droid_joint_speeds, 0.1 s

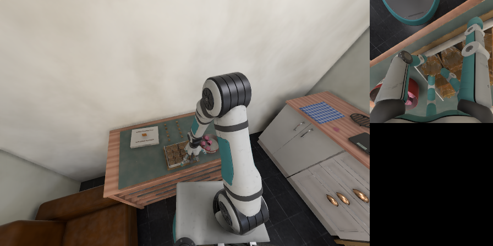R joints -18 33 133 0 14 -5, 408 116 64, 1 0 -100, 92 40 1, 41, tips 0 -29 147, 100 -32 140, 17 24 147, -16 22 146, -89 -29 145. Torso joints 838. Base. Camera 18 186 899, 64 -2 -77, -3 -100 0

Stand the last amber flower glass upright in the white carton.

[-0.03, -0.16, 0.03, 0.00, 0.13, 0.03, 0.68, 0.000, -0.019, -0.002, 0.034, -0.010, -0.024, 0.000, 0.000, 0.000, -0.009, 0.014, 0.001, -0.056, -0.015, -0.030, 0.001, 0.000, 0.000, 0.00]
